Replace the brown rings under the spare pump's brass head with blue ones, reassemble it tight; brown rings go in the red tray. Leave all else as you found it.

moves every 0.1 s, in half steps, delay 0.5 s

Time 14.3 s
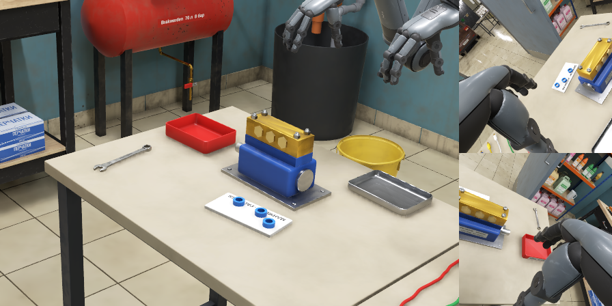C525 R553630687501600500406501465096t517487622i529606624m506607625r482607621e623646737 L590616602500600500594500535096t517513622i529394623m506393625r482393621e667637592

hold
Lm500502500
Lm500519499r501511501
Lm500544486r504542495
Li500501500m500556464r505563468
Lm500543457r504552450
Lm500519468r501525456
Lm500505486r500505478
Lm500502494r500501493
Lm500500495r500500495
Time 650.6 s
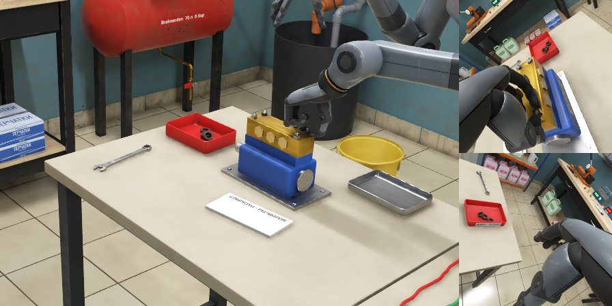C525 R546630732501600500400501501096t517487622i529606623m506607625r482607621e630646753 L544661624500600501582501443002t517468607i525443609m506456574r487460566e641602564

Lt503483493i499516490m500500497r500500497
Lt503483492i499517489m500500497r500500497
L500502500500508500500t503482491i499517488m500500497
L500502500500526500500t503481490i499518487m500500497r500500497
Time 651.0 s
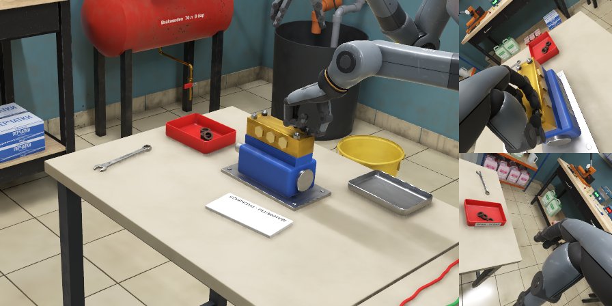C525 R546630732501600500400501501096t517487622i529606623m506607625r482607621e630646753 L544661625500600501582500443002t517469607i525444609m506456573r487460565e640602565

L500502500500542500500m500500497
L501502502499546498500m500500497r500499497
L500504500499546498500m500500497
L500502500500546500500
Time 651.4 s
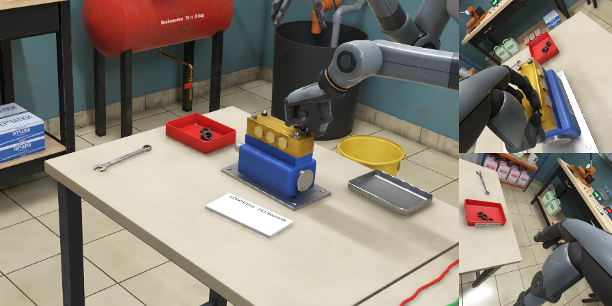C525 R546630732501600500400501501096t517487622i529606623m506607625r482607621e630646753 L544661625500600501582501442002t517468608i525443610m506456570r487460562e640602565

L500502500501548502500m500499498r500499499
L500502500500548500500
L500502500500548500500
L500504500500548500500
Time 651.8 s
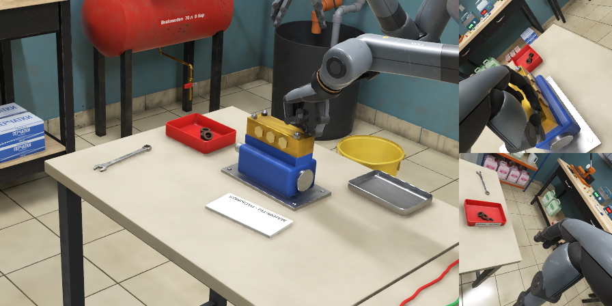C525 R547630732500600500400500501096t517487622i529606623m506607625r482607621e630646753 L544661625500600500561500421001t517467607i525444609m506456566r487459558e636597564

L500504500500538500500t500489495i499511493
L500504500501520497500t500499499i500502499
Lt500501500i500500499
L502504499500502500500t500502500i500499500
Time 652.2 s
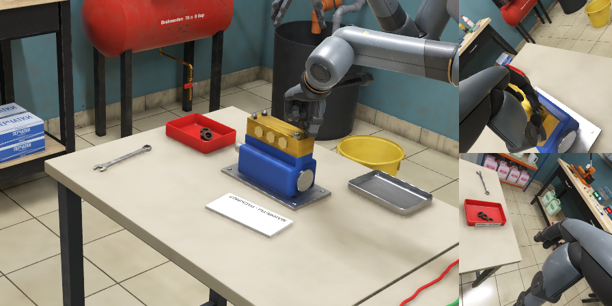C525 R547630732500600500400500501096t517487622i529606623m506607625r482607621e630646753 L544661625500600500531500405002t519467608i525443610m506455564r487458557e630598565

Lt500503500i500498500
Lt500503500i500497500
Lt500504500i501493500m500501504r500501503
Lt499502500i501493499m500500506r500501505
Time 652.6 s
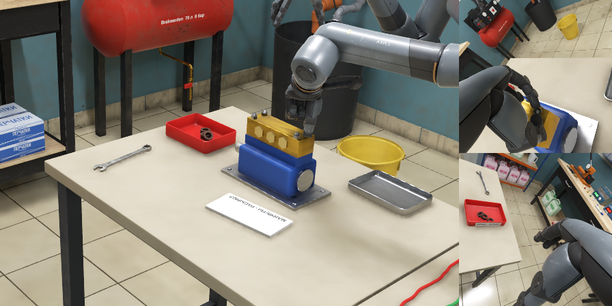C525 R546630732500600500400501501096t517487622i529606623m506607625r482607621e630646753 L544661625500600500509500400003t519468607i525443610m506455564r487458557e624600567

Lt499500500i501496499m500500506r500502506
Li500500499m500500506r500501506
Lt499499500i500501500m500501505
Lm500501504r500500503
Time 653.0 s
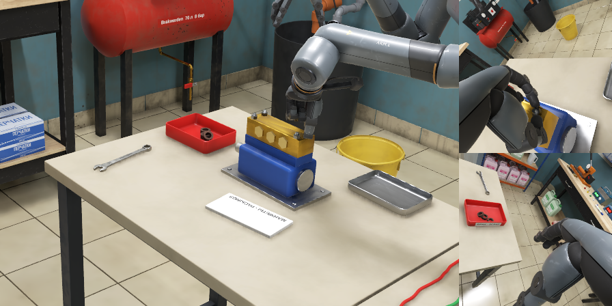C525 R546630732501600500400501501096t517487622i529606623m506607625r482607621e630646753 L544661625500600500509500400007t519471607i525440609m506455564r487458557e624601568

hold
hold
L501474495500496500500t500506501i501495500m500500501
L503450486500488500500t500510499i501489500
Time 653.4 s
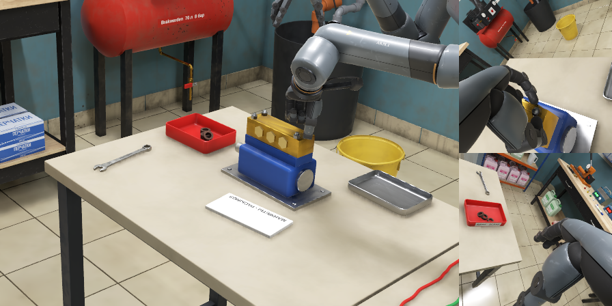C525 R546630732501600500400501501096t517487622i529606623m506607625r482607621e630646753 L544661625500600500509500400010t518471607i526435608m506456571r487460564e624601568

L511446463500468500500t500516504i501484504
L519456439499448498500t500515508i501488507
L524460427499438498500i501492506
L523464430500440500500t500506504i500495504e569388479
L516470446500450500500e545384494
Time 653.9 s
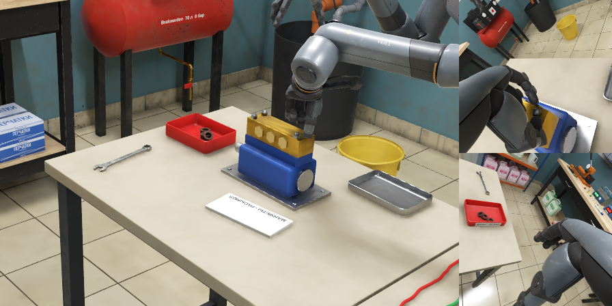C525 R546630732501600500400501501096t517487622i529606623m506607625r482607621e630646753 L544659625500600500510500401010t517472608i526435609m506456574r487460566e625600567

L511478461500462500500e526398505
L509482469499470498500e531442505
L511484468499470498500e544502499
L513478455500462500500e563538497
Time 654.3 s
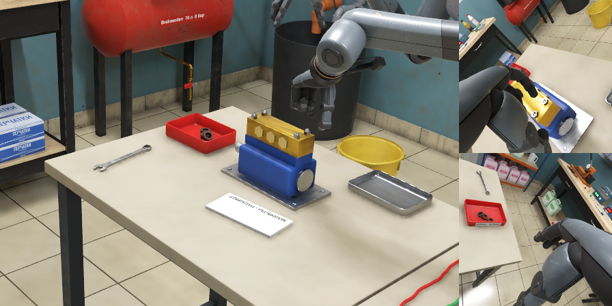C525 R546630732501600500400501501096t517487622i529606623m506607625r482607621e630646753 L547649613500600500543500410035t517489614i527419615m506456575r487460566e637585561

L516474446500458500500e572544499
L514476454498464501500
L507482470498474501500
L503494486499486498500
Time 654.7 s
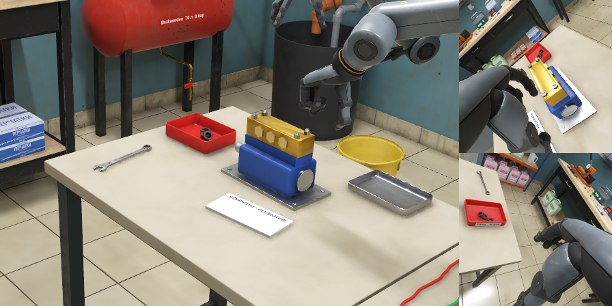C525 R546630732501600500400501501096t517487622i529606623m506607625r482607621e630646753 L550643604500600500569500427039t517492615i527416617m506456575r487460566e646565560

hold
hold
hold
hold
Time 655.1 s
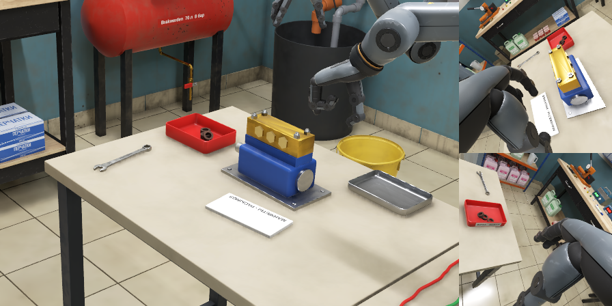C525 R547630732500600500400500501096t517487622i529606623m506607625r482607621e630645753 L553638594499600501586501449039t517492615i527416617m506456575r487460566e659573560

hold
hold
hold
hold
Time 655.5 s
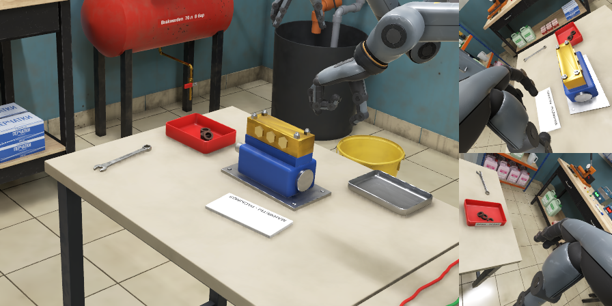C525 R546630732501600500400501501096t517487622i529606623m506607625r482607621e630645753 L554637592500600500589500455039t517492615i527416617m506456575r487460566e661574560

hold
hold
hold
hold
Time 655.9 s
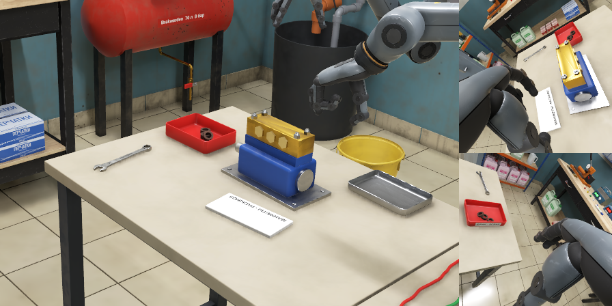C525 R546630732501600500400501501096t517487622i529606623m506607625r482607621e630645753 L554637592500600500589500455039t517492615i527416617m506456575r487460566e661574560

hold
hold
hold
hold
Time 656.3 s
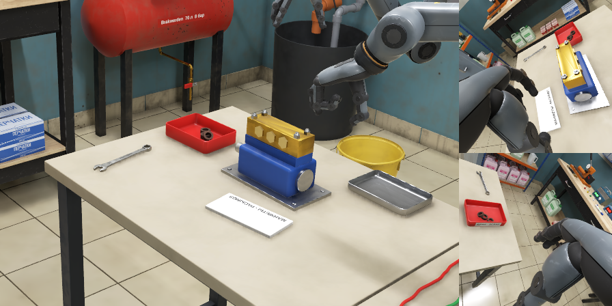C525 R546630732501600500400501501096t517487622i529606623m506607625r482607621e630645753 L554637592500600500589500454039t517492615i527416617m506456575r487460566e661574560

hold
hold
hold
hold
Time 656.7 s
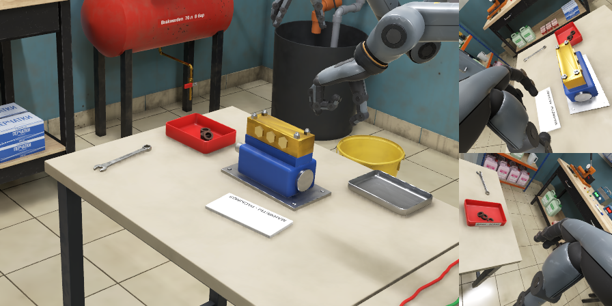C525 R546630732501600500400501501096t517487622i529606623m506607625r482607621e630645753 L554637592500600500589500454039t517492615i527416617m506456575r487460566e661574560

done
